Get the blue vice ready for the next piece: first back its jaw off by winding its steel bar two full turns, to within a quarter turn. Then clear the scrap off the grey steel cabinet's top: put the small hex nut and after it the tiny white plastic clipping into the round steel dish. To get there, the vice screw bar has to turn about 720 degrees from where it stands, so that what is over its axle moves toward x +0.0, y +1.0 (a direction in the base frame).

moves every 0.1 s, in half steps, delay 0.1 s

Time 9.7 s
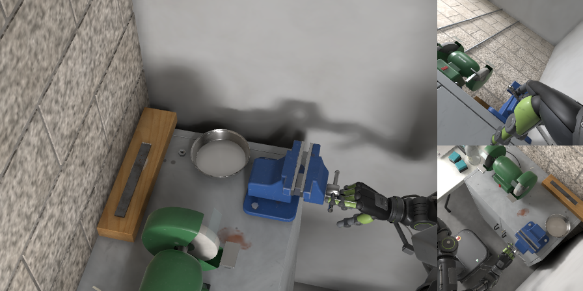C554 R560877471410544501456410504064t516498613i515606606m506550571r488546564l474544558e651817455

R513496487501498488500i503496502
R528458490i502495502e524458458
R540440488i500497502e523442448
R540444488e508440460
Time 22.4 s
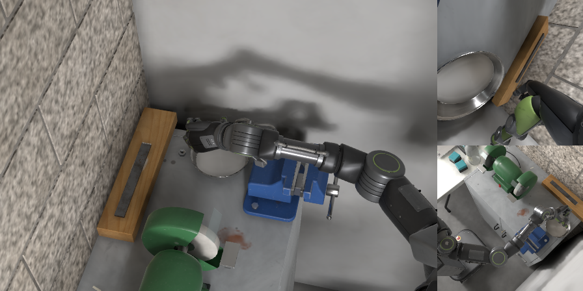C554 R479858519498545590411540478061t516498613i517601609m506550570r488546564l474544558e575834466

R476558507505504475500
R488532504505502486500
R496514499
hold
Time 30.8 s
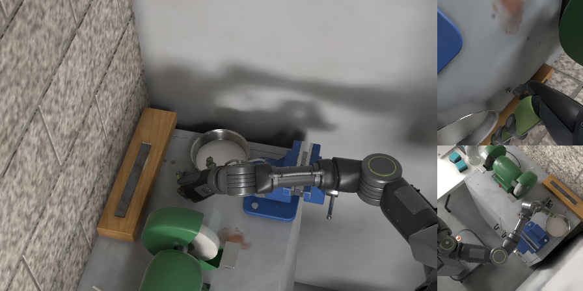C554 R476868494475542587427550455062t516498613i519602608m506550570r488546564l474544558e580837469

R502484497
hold
hold
hold
hold
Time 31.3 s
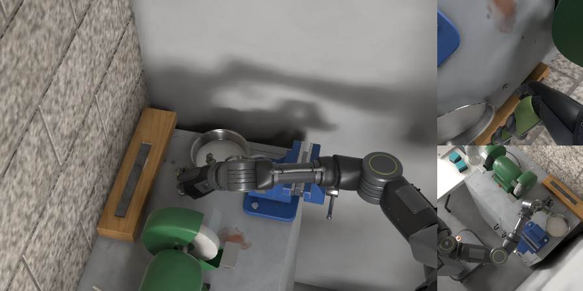C554 R476865493475542587427551454061t516498613i517600609m506550570r488546564l474544558e580835469

R502498497
R502496497
R504496498
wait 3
R498496496498500499500t500505500i500495501
R495494494493500500500t500509498i499492501
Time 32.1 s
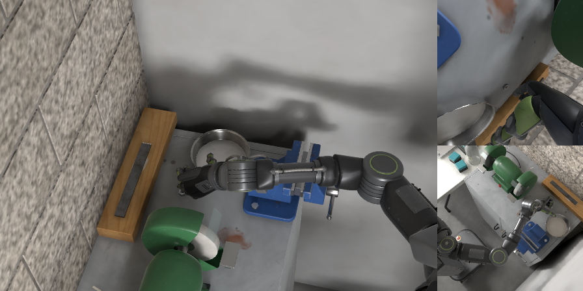C554 R476865493475543587427551454061t516498613i517600609m506550570r488546564l474544558e580835469

R491494492484500501500t500512494i499490497
R488498492476500500500t501512489i501489491
R489500495471500500500t502513486i502489488e484502492
R489502495467500499500t502511489i503491491e483508489
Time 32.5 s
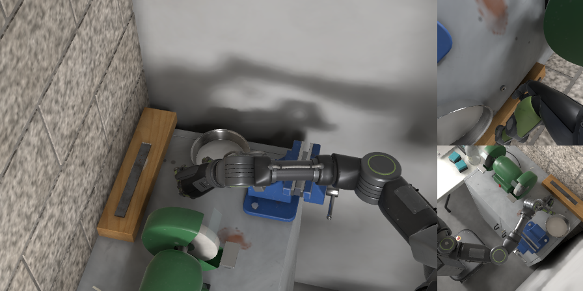C554 R474865492475552582427545449039t517513606i517586605m506550570r488546564l474544558e578835468

R490504493466502501500t501510493i502491495e481506489
R489506495464502502500t500500501i500500499r500500499
R491506496464502502500t501508497i501492498m500500498r500500498l501500498
R491508496464502502500t500503499i500498500m500501500r499500500l500500499
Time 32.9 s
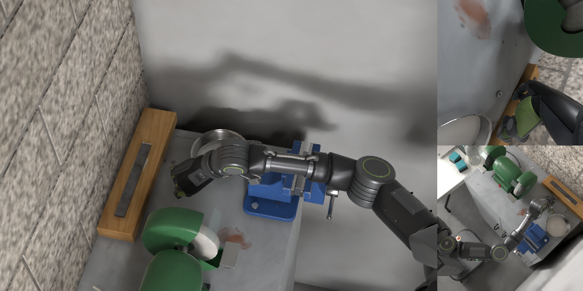C554 R472866491476569568426532441026t518521599i519578598m506550570r488546564l474544558e574835466

R491506496464504502500t501506497i501494499m500500499r500500499
R492508494463506504500t500499500i500501501m500500501r500500501l500500501
R492508497462508506500t500500499i500498500
R494510498463508508500t500499501i500502501
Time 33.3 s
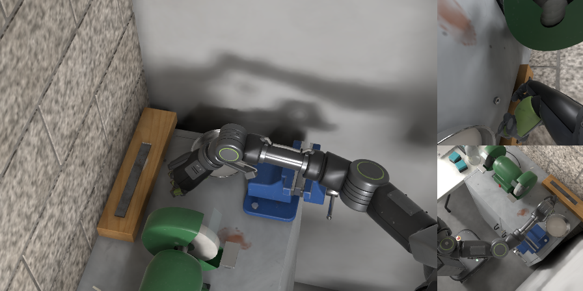C554 R470868490476582552424518437019t519526597i520573597m506550570r488546563l474544557e571835464

R494510498467510509500i500501500
R494510498474510509500
R494512498485506507500
R495514497494504505500
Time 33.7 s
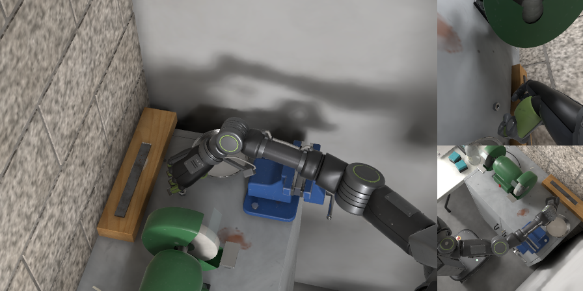C554 R468871490474590533420498441020t519526598i520575598m506550570r488546564l474544558e569836462

R495514497
R497510498
R498506499
hold
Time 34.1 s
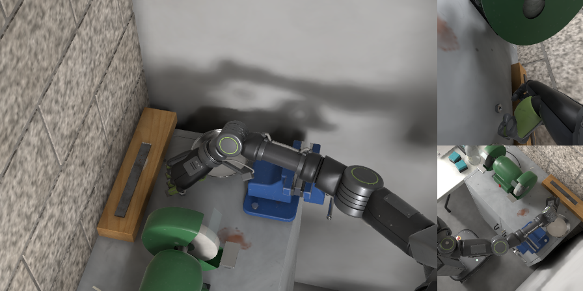C554 R467874490472591532419496442020t519526598i520575598m506550570r488546564l474544558e568837461

hold
hold
R502512497
R502528497501498498500
R504536498
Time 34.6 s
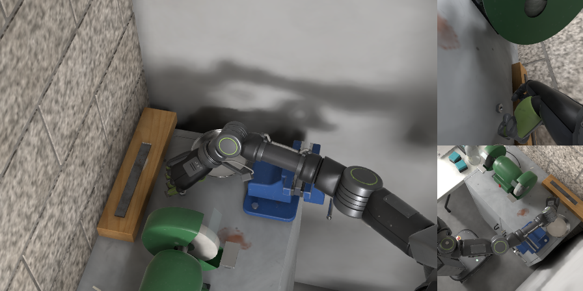C554 R467876490472590532419496442020t519526598i520575598m506550570r488546564l474544558e568838461

R501528498e499502497
R502520497
R501512498
R504510498
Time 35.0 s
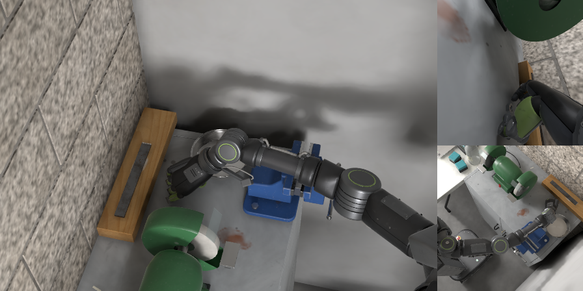C554 R467881490473590533419497441020t519526597i520575598m506550570r488546564l474544558e568838461

R501508498
hold
Rt501499501
hold
Rt501504501i501495500
hold
